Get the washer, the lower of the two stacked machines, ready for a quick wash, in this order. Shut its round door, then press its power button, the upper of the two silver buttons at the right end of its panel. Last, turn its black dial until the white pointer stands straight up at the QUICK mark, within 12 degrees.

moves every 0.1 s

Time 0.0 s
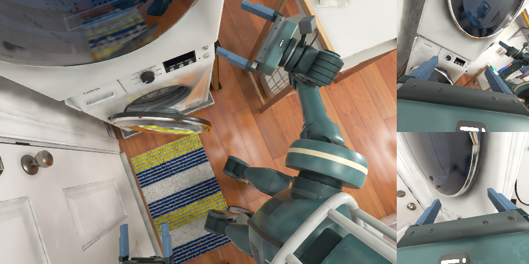C583 R516628323413508548548496588110e587692319 L463658212491508599592462512110e498721139

R500500500500500500485
R496503499500499501500
R489509498500497502472
R479518496499494503500
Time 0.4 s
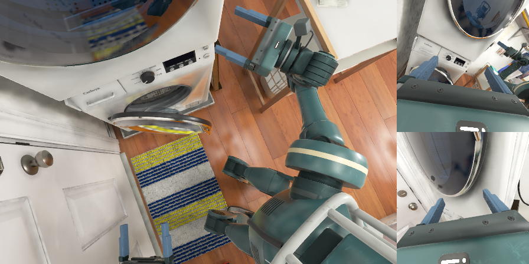C583 R513630323411506545545497589086e586695317 L464658212491508599592462512110e498721139

R469526494499491504475
R463533493499489505500
R461538491498488506478
R462541490498489507500
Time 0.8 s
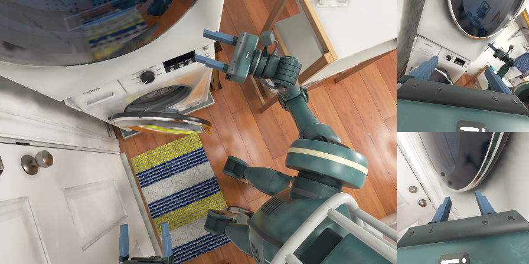C583 R498645319405500530530502595053e583710305 L464658212491508599592462512110e498721139

R464541491497489506479
R465542492497489506500
R466544493497490506479
R468544493496491506500
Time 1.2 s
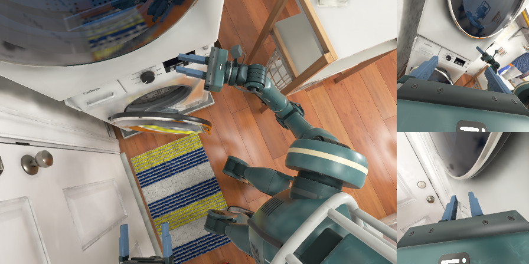C583 R483663316402492516516508598023e584721290 L463658212491508599592462512110e498721139

R469544492494491507481
R471546492492491507500
R472546490490492507488e511500498
R476544491487495507500
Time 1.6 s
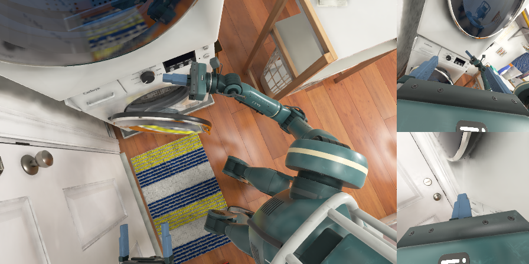C583 R471682312402483506502522598000e588724286 L464658212491508599592462512110e498721139

R479543491484498507500
R484541493482501506500
R489538495482503504500
R495534497482504503500
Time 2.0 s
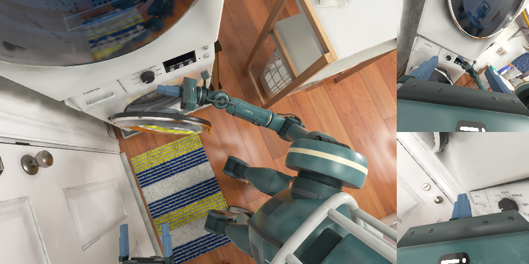C583 R465699310403477513502546589000e587727279 L464658212491508599592462512110e498721139

R499533498481504502500
R502532500481504501500
R504530501482504500500
R506531500481504499500
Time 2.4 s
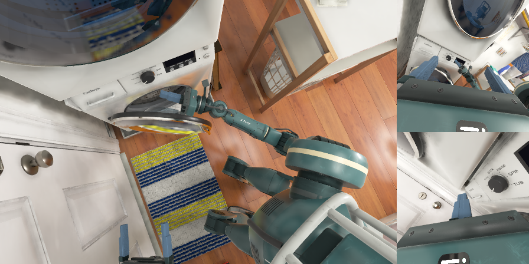C583 R466712310405481525506569573000e585731264 L463658212491508599592462512110e498721139

R508531499481504499500
R509532495482503498500
R509534490482502496500
R510534483482501494500
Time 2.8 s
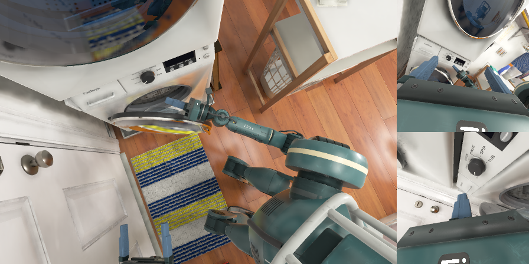C583 R469726307406493532511585551000e591731263 L463658212491508599592462512110e498721139

R511534475483501492500
R511533469485502489500
R510530466488504486500
R509528468490505484500
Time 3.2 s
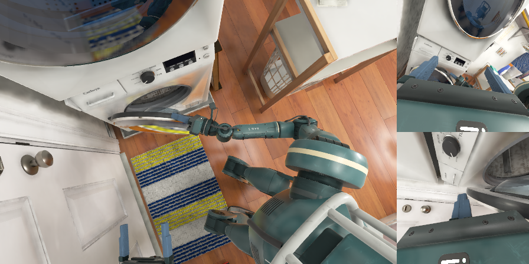C583 R474739293408516536528591532000e599725278 L464658212491508599592462512110e498721139

R509526471492506483500
R508526477494506483500
R507526483495507483500
R507527489496508483500
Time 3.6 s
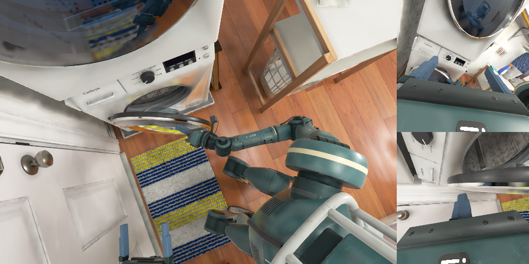C583 R477750284419541542552583520000e596726278 L464658212491508599592462512110e498721139

R509529492497509483500
R509529494498510483500
R510529495499510483500
R511528495500510483500
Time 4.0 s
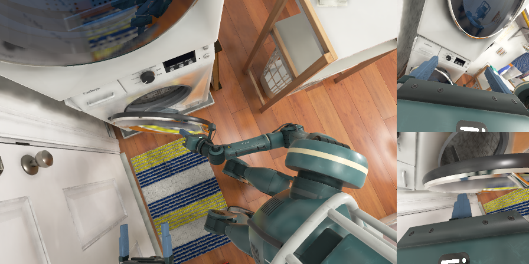C583 R481762282438560551573568509000e589729272 L463658212491508599592462512110e498721139

R513528493500510483500
R512526492500511485500
R513524492501510485500
R512519493501508488500
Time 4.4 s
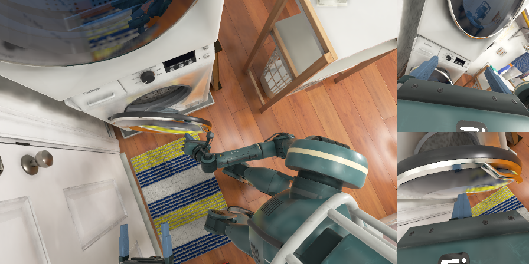C583 R487773279461571559587549498000e582731263 L463658212491508599592462512110e498721139

R509513494501506491500
R505508496500504495500
hold
hold
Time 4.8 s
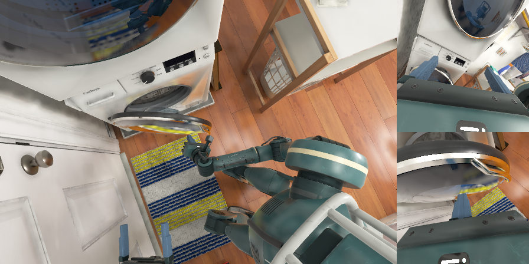C583 R489776277468573560590544494000e579732260 L463658212491508599592462512110e498721139

R500499502500500500500
R500499508
R501499516
R501500524
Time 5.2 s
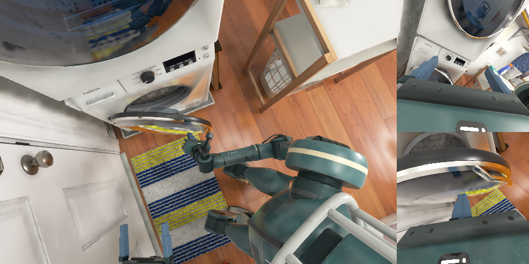C583 R489776282468573560590544494000e580732262 L464658212491508599592462512110e498721139

R502500529
R502499534500499500500
R502499536500498500500
R501499539500497500500
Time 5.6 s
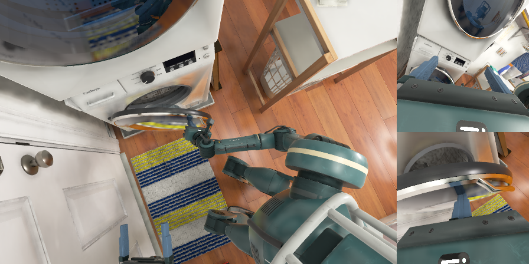C583 R490776296467573560590544496000e582730270 L463658212491508599592462512110e498721139

R500500538500497500500
R499500539500497500500
R497500540500497500500
R496499538500497500500
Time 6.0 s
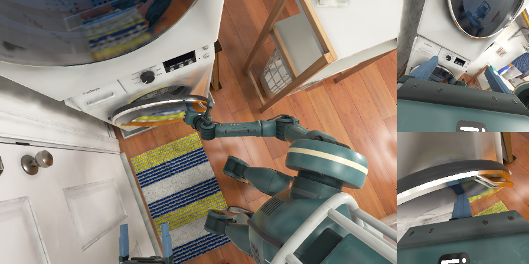C583 R489776312464573558590544500000e583727279 L464658212491508599592462512110e498721139

R494499536501498500500
R494500532500498500500
R494500528500498500500
R495500523
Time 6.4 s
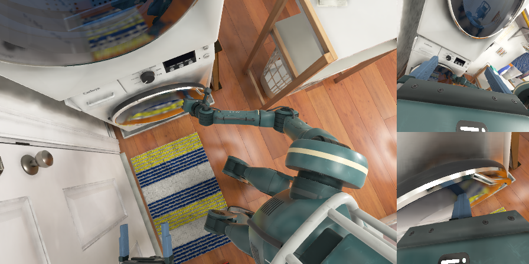C583 R487776325463573557590544503000e581724287 L464658212491508599592462512110e498721139

R494500519500499500500
R494500520
R493499522
R493499522
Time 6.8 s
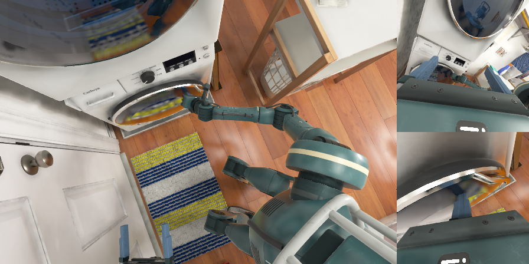C583 R486776328463575555590543503000e580722289 L464658211491508599592462512110e498721139

hold
hold
hold
R499498505503501502500e501503496
R503495497e506504493
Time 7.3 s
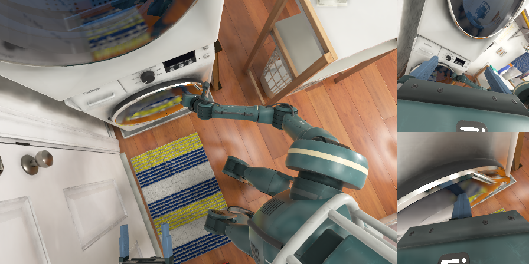C583 R486776329462574555590543504000e580722289 L463658212491508599592462512110e498721139

R510488486504501502500
R515482475504500502500
R518476482504501502500
R519468497504501503500
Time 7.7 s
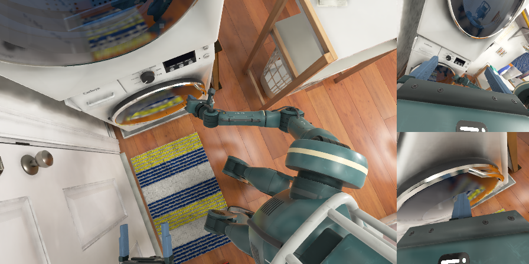C583 R491768322461570560589546505000e588723287 L463658212491508599592462512110e498721139

R520461512504501503500
R520456521504501503500
R520454525504502503500
R520454526505502503500
